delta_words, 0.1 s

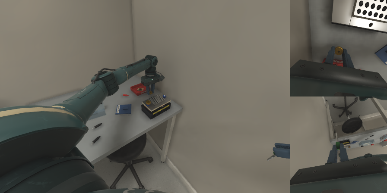R 341 269 136, -42 71 56, -81 -2 -59, 10. L 35 415 605, 2 100 -1, -85 1 -53, 24. Base. Head 36 37. Camera 460, 0 60 80, 100 0 0

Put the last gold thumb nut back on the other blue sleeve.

R right 0 close 10 L right 9 up 44 near 10 ccw 2 tipleft 1 close 9 B500500500
